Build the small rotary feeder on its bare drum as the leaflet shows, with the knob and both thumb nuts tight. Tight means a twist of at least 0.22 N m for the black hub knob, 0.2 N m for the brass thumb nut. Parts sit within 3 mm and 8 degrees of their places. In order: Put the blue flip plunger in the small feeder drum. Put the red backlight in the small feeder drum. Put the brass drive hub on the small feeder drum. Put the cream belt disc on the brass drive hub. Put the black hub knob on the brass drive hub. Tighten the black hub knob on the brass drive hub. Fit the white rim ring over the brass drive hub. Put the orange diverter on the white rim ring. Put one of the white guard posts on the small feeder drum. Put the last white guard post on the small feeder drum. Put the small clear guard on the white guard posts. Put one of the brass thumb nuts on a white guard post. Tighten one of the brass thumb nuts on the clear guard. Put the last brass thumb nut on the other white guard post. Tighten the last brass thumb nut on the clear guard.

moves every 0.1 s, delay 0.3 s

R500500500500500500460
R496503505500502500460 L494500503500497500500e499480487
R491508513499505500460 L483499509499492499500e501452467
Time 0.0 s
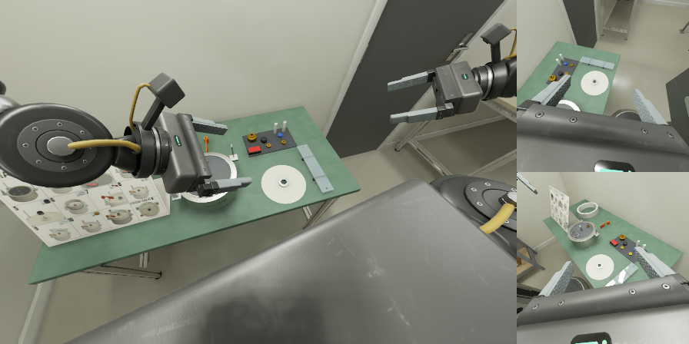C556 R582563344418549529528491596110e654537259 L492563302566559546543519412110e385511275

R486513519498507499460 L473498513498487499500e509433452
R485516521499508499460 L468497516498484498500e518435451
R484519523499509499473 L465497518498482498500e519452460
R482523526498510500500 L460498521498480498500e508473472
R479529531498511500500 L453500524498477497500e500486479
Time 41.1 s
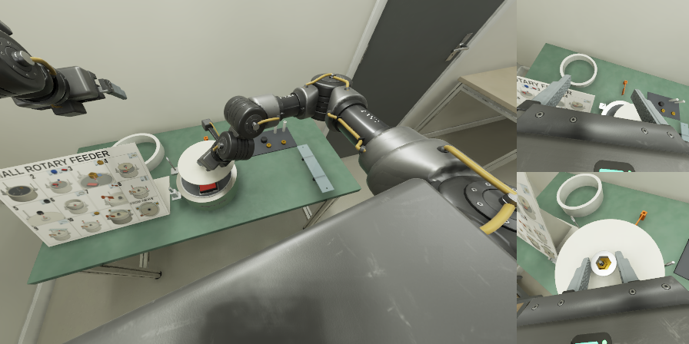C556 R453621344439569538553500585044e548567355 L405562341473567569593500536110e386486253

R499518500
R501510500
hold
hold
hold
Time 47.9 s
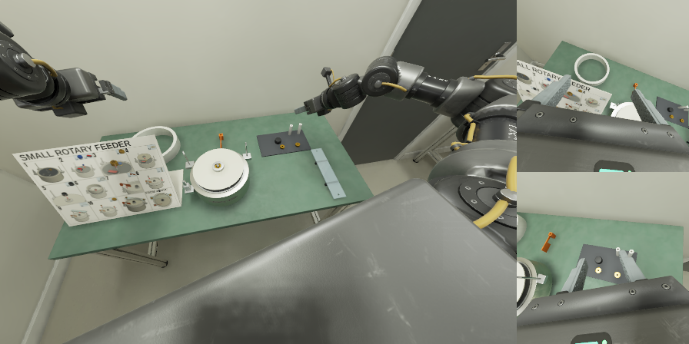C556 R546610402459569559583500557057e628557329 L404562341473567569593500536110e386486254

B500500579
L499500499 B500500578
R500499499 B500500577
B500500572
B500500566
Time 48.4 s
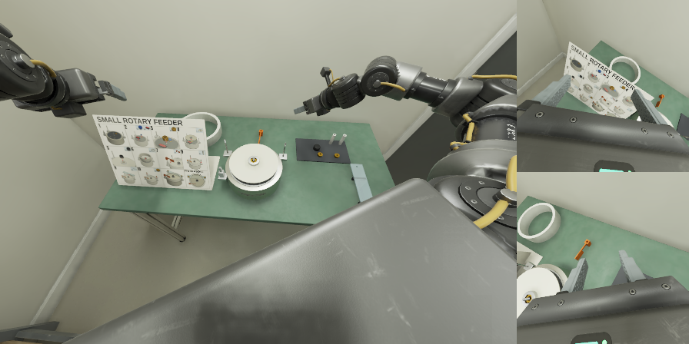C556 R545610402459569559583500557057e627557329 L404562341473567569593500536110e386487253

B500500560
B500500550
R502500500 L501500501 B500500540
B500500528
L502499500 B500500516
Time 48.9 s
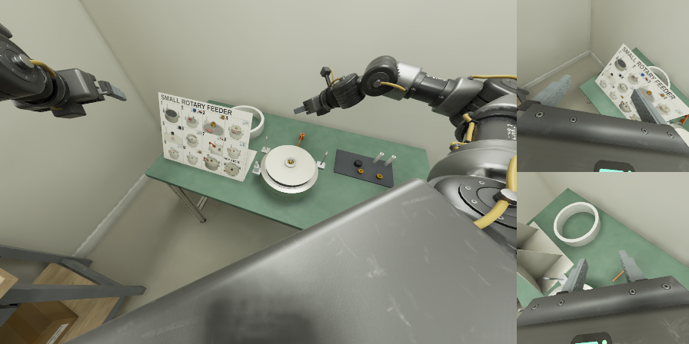C556 R545610402459570559583500556057e627557330 L404562341473567569593500536110e386487253

R503500499 L503499501 B502500506
B512500500
B526500499
B540500500
B550500501
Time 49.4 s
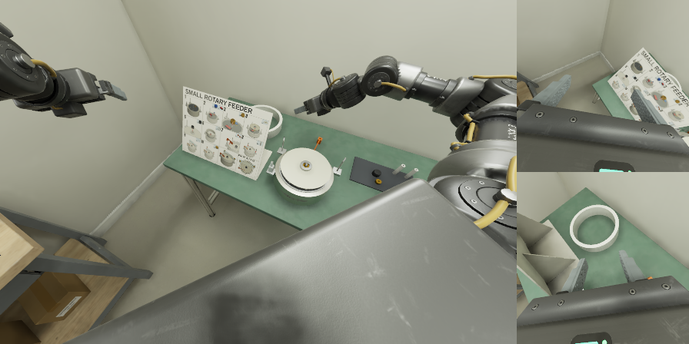C556 R546610402460570559583500556057e628557329 L405562341473567569593500536110e386487254

B557500501
R499501502500500500500 B558500501
B554500501
B546500501
B534500500
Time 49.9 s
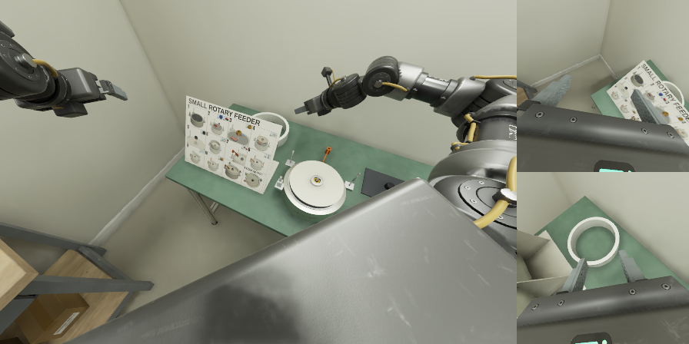C556 R546610402459570559583500556057e628557328 L405562341473567569593500536110e387487253

B519500500
B506500498
L503496493501500500500 B500500490
B499500479
R502500499 L502500500 B499500468
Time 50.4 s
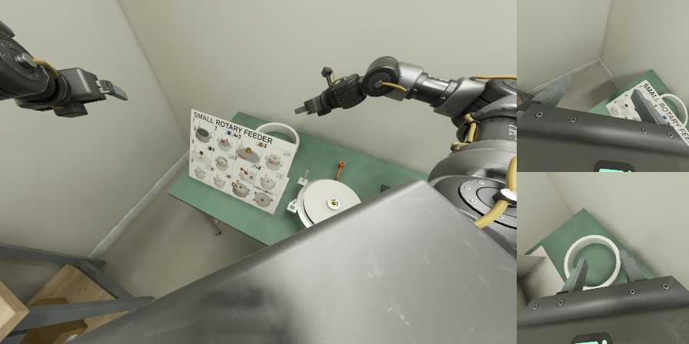C557 R547611401460570559583500556057e629556327 L405563341473568569593500536110e387486252

B500500458
R501502502 B500500449
L501499501 B500500440
B500500433
R502498498 B500500427
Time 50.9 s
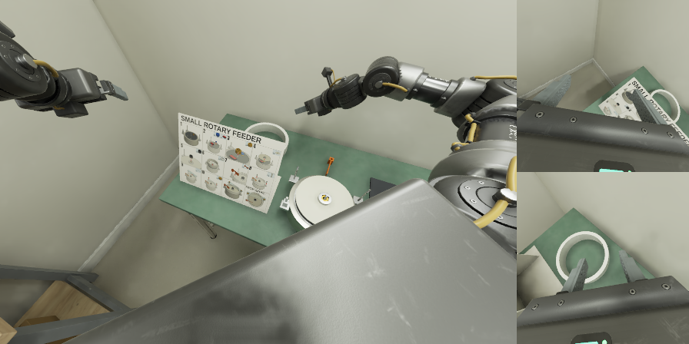C556 R547610402459569560583500556057e628557329 L405562341473567569593500536110e386487254

B500500424
L500501501 B500500421
B500500419
B500500420
B500500422
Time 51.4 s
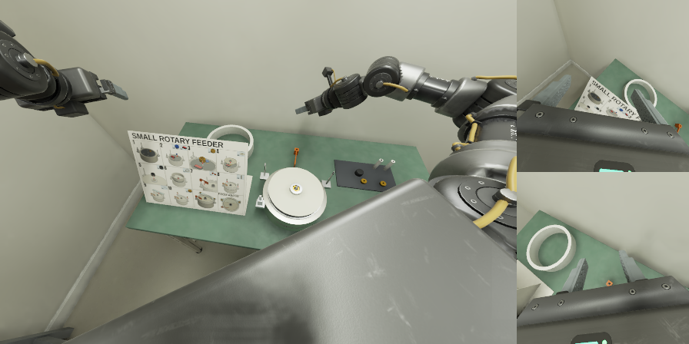C556 R547610402459569560583500556057e628557329 L405562341473567569593500536110e386487254

B500500425
B500500429
B500500436
B500500444
B500500451
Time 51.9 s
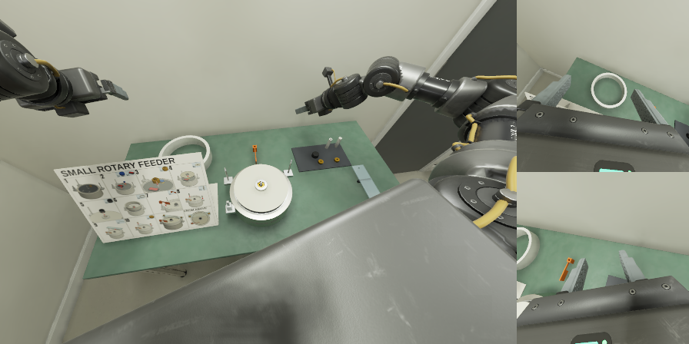C556 R547610402459569559583500556057e628557328 L405562342473567569593500536110e386487254

R499500499 B500500461
R498500500 L499500498 B500500471
L498500498 B500500482
R498499500
R497499500
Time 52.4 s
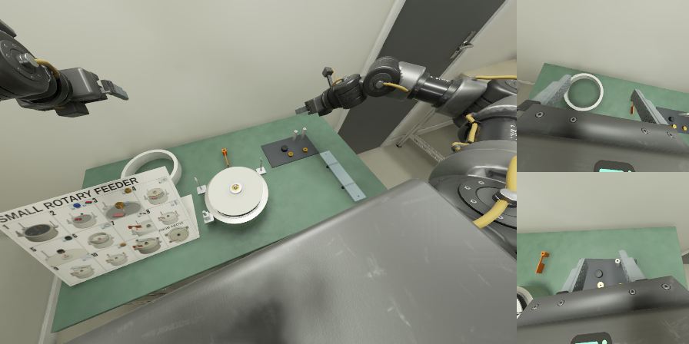C556 R547610402459569560583500556057e628557328 L405562342473567569593500536110e386487254

hold
hold
R501500500
hold
hold
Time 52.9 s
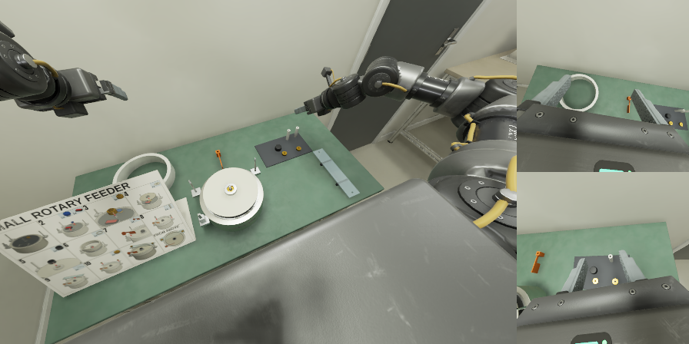C556 R546610402459569560583500556057e628557329 L405562341473567569593500536110e386487254

hold
R497506499497501498487
R493513499493502496500
R489522499490502494500
R487528498487503493500
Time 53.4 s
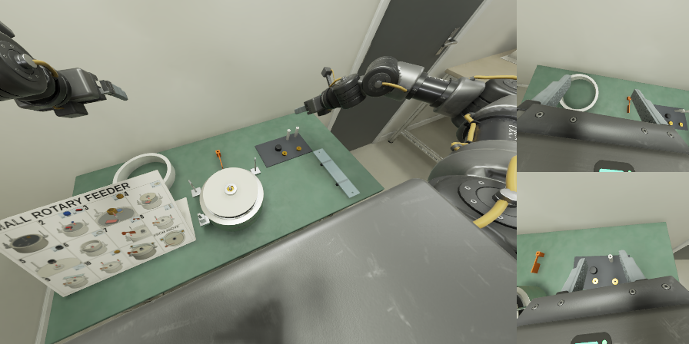C556 R546610402459569560583500556057e628557329 L405562341473567569593500536110e386487254

R486532497485504492500
R486533496485504492500
R486534496485503491500
R486533496485503491500
R485533496485504491500
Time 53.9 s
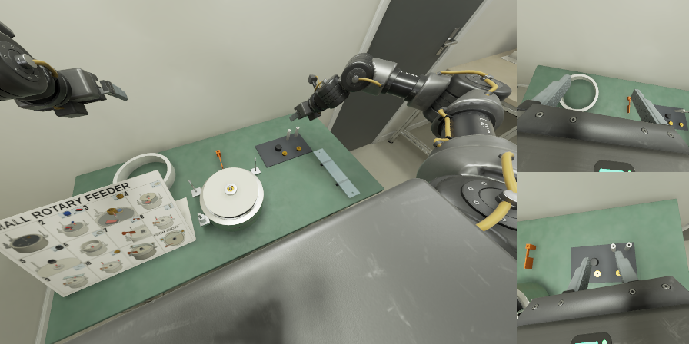C556 R541622401470583546585502552044e615559339 L405562341473567569593500536110e386487254

R486533496485504492500
R486533496485504492500e451501518
R487532496486503492500e450501515
R488528497488503493500e452504511
R490525496490502494500e456506508
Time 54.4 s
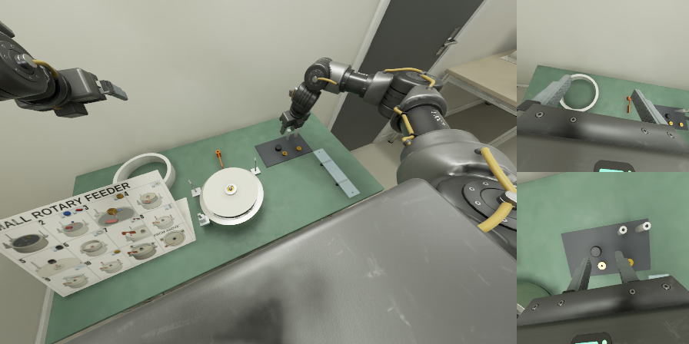C556 R533640399486596523589502546044e593564351 L405562341473567569593500536110e386487254

R493519498492502495500e464502504
R495514499495501496500e471502503
R497507499498501498500
R499502499
hold
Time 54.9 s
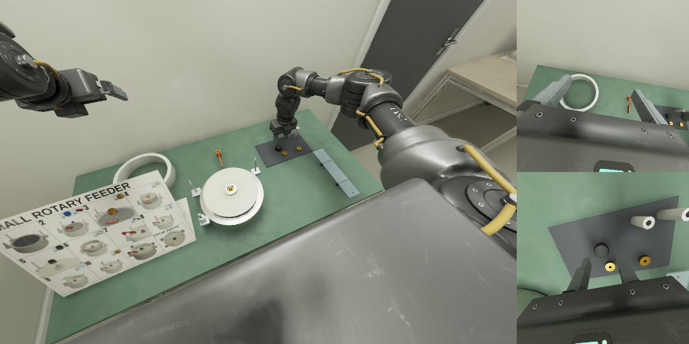C556 R528654397498600502591501541044e569565356 L405562341473567569593500536110e386487254

hold
R500507500
R500514500
R500518500
R500518500
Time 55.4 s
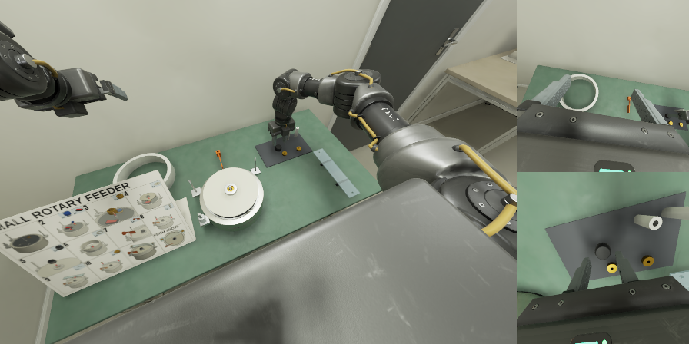C556 R527656397500600500591500541044e565566356 L405562341473567569593500536110e386487254

R500516500
R500512500
R500506500500500500500
R500503500
hold
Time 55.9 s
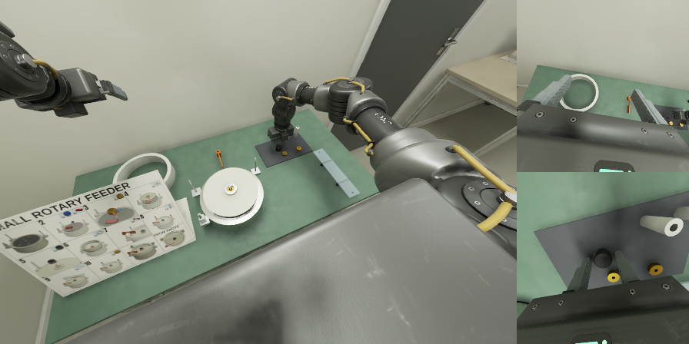C556 R527664397500600500591500541044e563571355 L405562341473567569593500536110e386487254

hold
R500499499500500500460
R500499499500500500460
R500500500500500500460
R500500500500500500460
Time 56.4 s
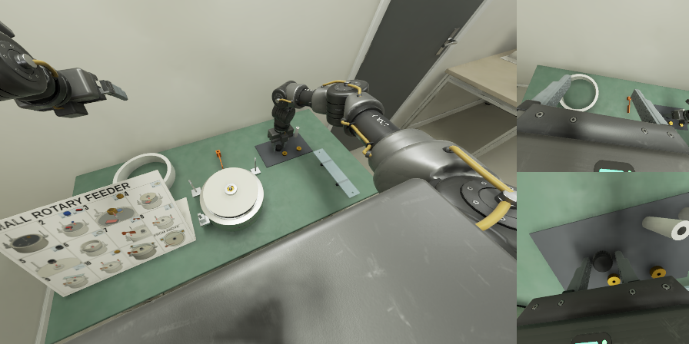C556 R527666397500600500591500541044e562572355 L405562341473567569593500536110e386487254

R500500500500500500490
R500500500500500500490
R500499500500500500490
R500492500
R500484500
R500481500
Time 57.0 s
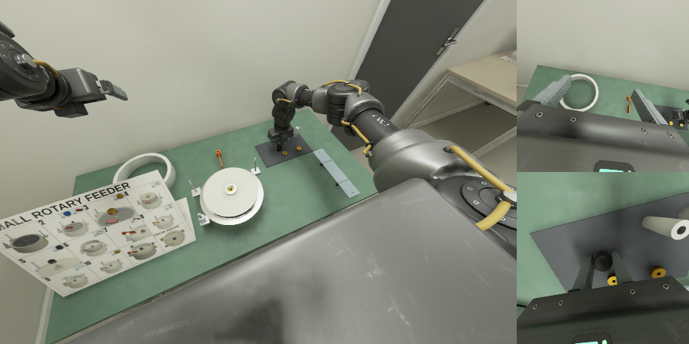C556 R527666397500600500591500541033e562572355 L405562341473567569593500536110e386487254

R500483500
R500490500
hold
hold
hold
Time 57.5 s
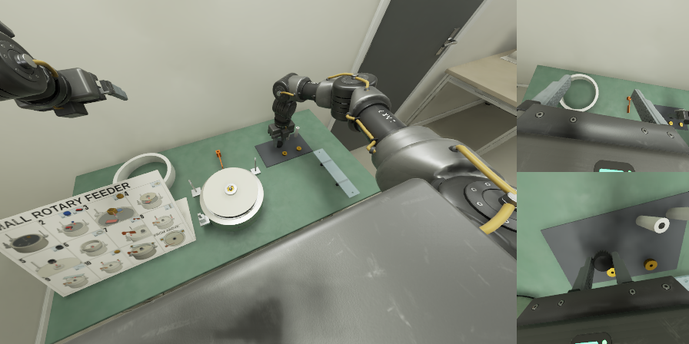C556 R527659397500600500591500541033e564568356 L405562341473567569593500536110e386487254

R496490494
R492478489e508484502
R488466483e510470503
R486460477e507462504
R482457473e503457502
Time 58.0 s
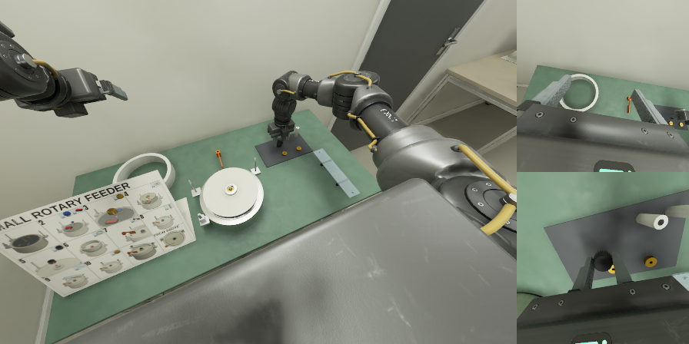C556 R526656395500600500591500541033e565567355 L405562341473567569593500536110e386487254

R480457470e499456501
R478461468e494455499
R477464465e490460498
R476466463e487460496
R474468462e484468496
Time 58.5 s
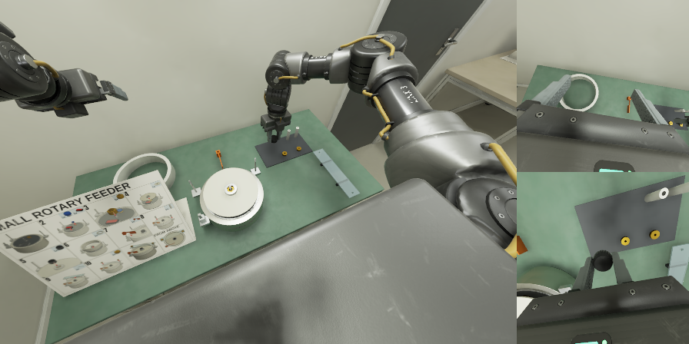C556 R517635383500600501591500541033e568547357 L405562341473567569593500536110e386486254

R473473460e480471495
R470476459e477474495
R470483457e474481495
R469488455e472489496
R469495455e468495496
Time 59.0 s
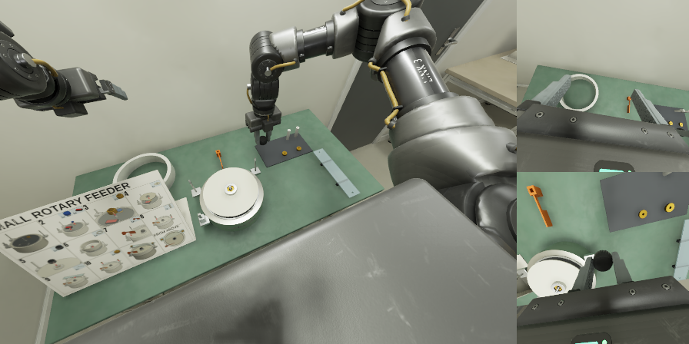C556 R504619363500600501591500541033e561529355 L405562341473567569593500536110e386487254

R470500456
R474505461
R478509468
R484511476
R488512482
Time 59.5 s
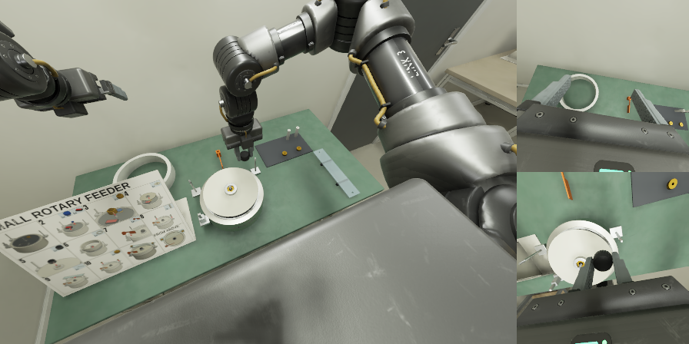C556 R489615340500600500591500541033e545523353 L405562341473567569593500536110e386487254

R490513485
R490514485
R490515486
R491516487
R493515489
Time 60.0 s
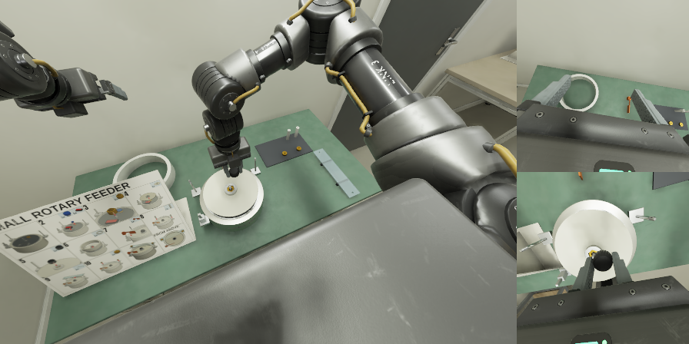C556 R481622329500600500591500541033e533527351 L405562341473567569593500536110e386487254

R494514491
R496508495
R499503498
hold
hold
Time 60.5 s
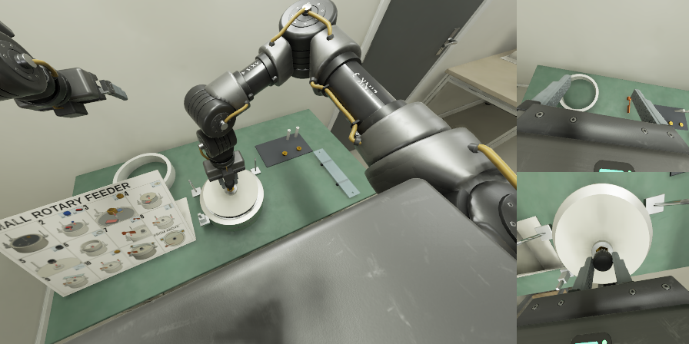C556 R477629323500600500591500541033e526534349 L405562341473567569593500536110e386487254

hold
R500504500
R500508501
R500509501
R500507500
R500506499
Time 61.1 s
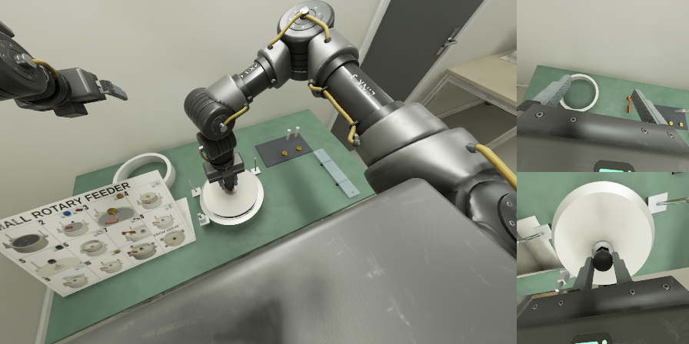C556 R477631323500600500591500541033e525535349 L405562341473567569593500536110e386487254

R500506499
hold
hold
R500501500500522500500e500500500
R500501500500544501500
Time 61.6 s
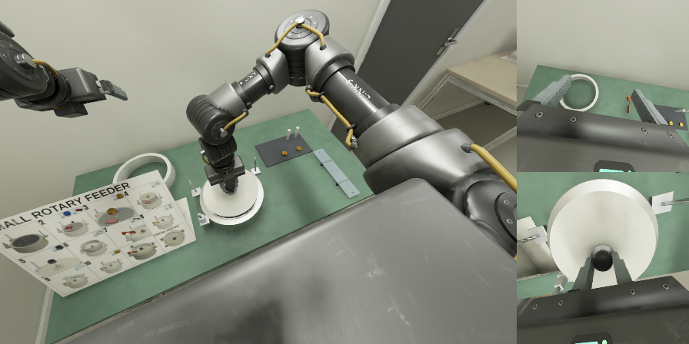C556 R477634323500600500591500541033e524538350 L405562341473567569593500536110e386487254

R500501500500553501500
R500501500500555500500
R500501500500555500500e498498499
R500501500500555500500e497494498
R500501500500556500500
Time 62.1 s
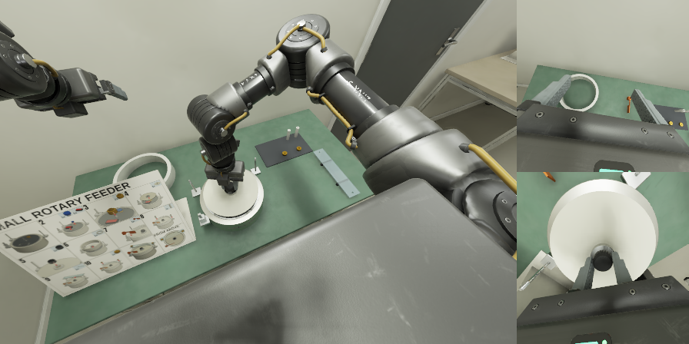C556 R477634323500600500598500483033e525540350 L405562341473567569593500536110e386487254

R500501500500555500500
R500501500500554500500e500497500
R500500500500554500500e497493498
R500500500500554500500
R500500500500554500500
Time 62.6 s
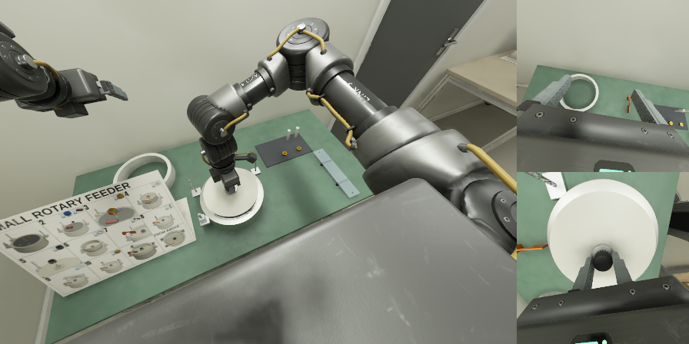C556 R477635323500600500539500408033e525541350 L405562341473567569593500536110e386487254

R500500500500554500500e500507500
R500500500500551500500
R500500500500532500500
R500500500500513500500
hold
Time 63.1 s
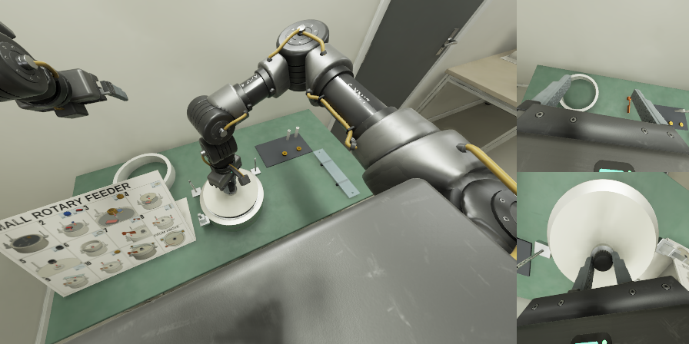C556 R477635323500600500445500416033e525542350 L405562341473567569593500536110e386487254

hold
R500500500500499500510
R500500500500500500508
R500500500500500500500
hold
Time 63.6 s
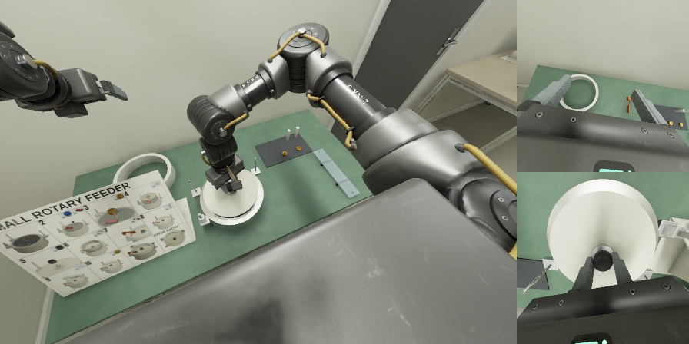C556 R477635323500600500430500429033e526543351 L405562341473567569593500536110e386487254

R500500499500496500500
R500500499500478500500
R500500500500457500500
R500500500500446500500e497489498
R500500500500445500500
